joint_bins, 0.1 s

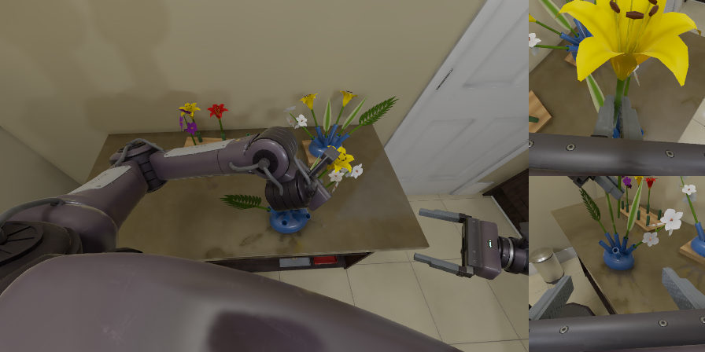R joints -21 70 10 99 -65 46 -164, 389 -289 248, 16 91 -37, 99 -17 0, 110. L joints 52 26 -66 122 -80 -66 -62, 451 -23 270, 66 -27 -70, -57 -79 -23, 7. Torso joints 867. Base. Camera 123 18 745, 53 16 -83, 29 -96 0

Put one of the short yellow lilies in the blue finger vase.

129 128 127 128 129 128 128 255 124 119 112 120 144 106 116 18 129 128 128 128
